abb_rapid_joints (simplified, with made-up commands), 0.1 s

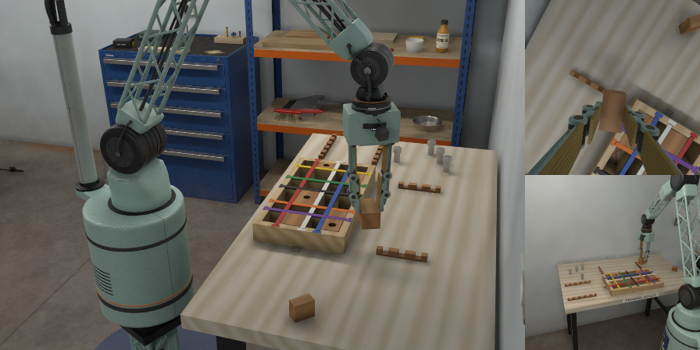R joints 67 24 112 -2 43 67, 286 -616 979, -1 -2 -100, -74 68 -1, 44. Torso joints 21. Base. Camera -787 -1360 1682, 62 65 -44, 71 -71 -4
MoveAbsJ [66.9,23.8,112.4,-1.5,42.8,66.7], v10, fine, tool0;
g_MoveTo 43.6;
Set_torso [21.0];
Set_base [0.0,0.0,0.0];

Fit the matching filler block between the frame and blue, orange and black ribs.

MoveAbsJ [62.5,21.7,116.4,-0.3,41.8,83.1], v400, fine, tool0;
g_MoveTo 34.4;
Set_base [0.0,0.1,0.0];
